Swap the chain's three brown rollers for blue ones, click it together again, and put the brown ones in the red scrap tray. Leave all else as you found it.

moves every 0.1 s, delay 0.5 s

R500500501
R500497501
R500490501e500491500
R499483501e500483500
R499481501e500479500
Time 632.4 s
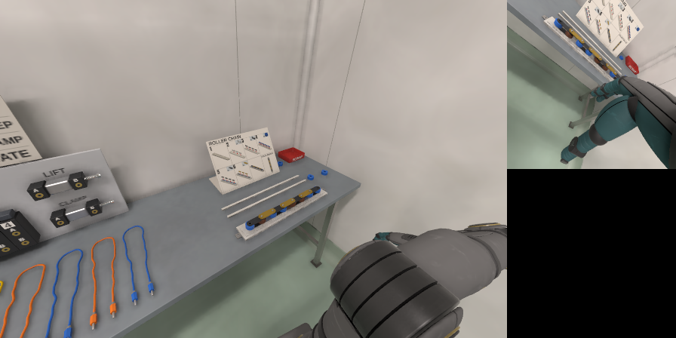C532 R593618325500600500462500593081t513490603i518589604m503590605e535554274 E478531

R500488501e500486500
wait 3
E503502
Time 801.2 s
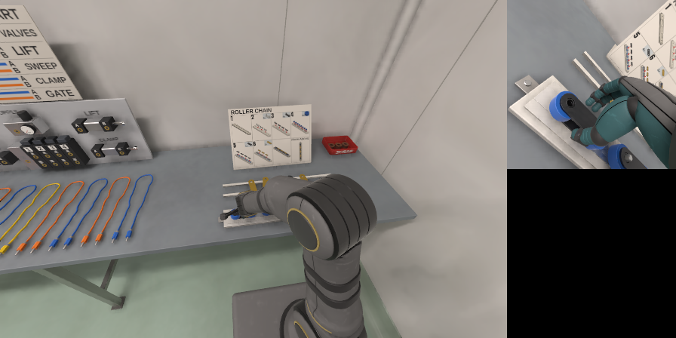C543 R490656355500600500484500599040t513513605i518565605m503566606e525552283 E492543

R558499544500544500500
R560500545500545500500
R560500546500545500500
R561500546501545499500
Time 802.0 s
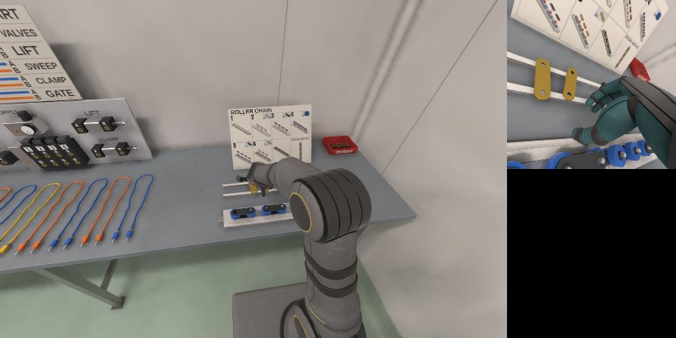C543 R517646376499600499553501585037t513514605i518564605m503564606e527554289 E492543

R528521521501522500500
R515522511
R506515504
hold
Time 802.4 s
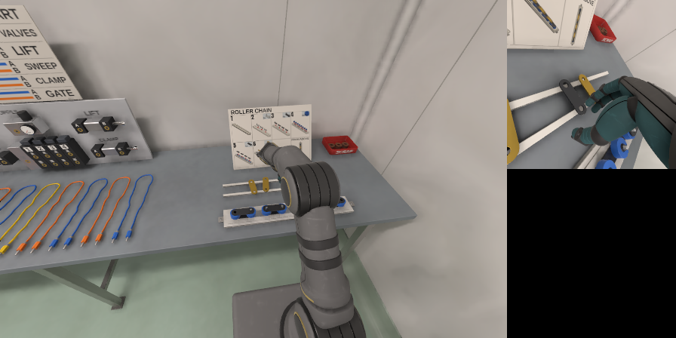C543 R540647393499600499592501539037t513514605i518564605m503564606e526568309 E492543

R501501500500500499500
hold
hold
R501505503500499500500
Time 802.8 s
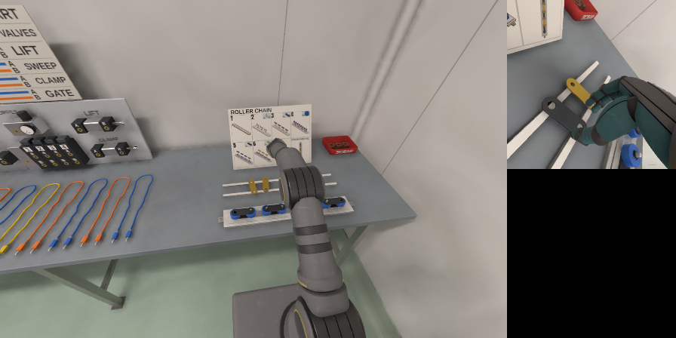C543 R547654399499600500598501520037t513514605i518564605m503564606e527578317 E492543

R501510507500498500500
R501517509500497500500
R501519508500497500500
R501518505
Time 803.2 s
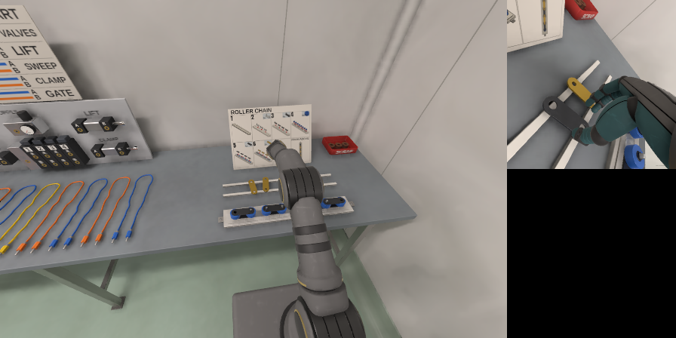C543 R548655399500600500598500520037t513514605i518564605m503564606e527579318 E492543

R501513502
R501508500
hold
hold
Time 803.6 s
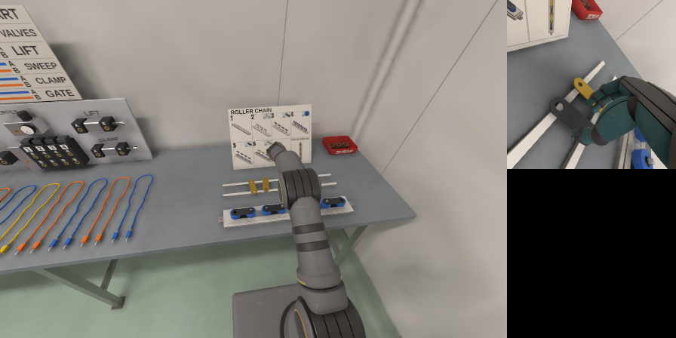C543 R548660401500600500597500523037t513514605i518564605m503564606e527583320 E492543

hold
Rt500503500i500498500m500496500
Rt500505500i500496500m500494500
Ri500496500
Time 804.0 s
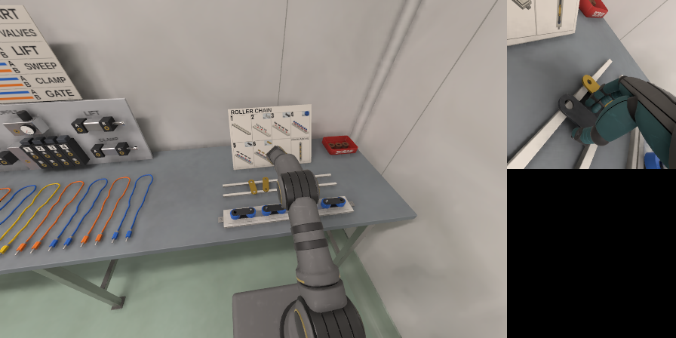C543 R548663402500600500597500523037t513514605i518564605m503564606e527584321 E492543

Rt500505500i500496500m500494499
Rt500505500i500496501m500494500
Rt500499500m500499500
Rt500499500i500495500
Ri500493499
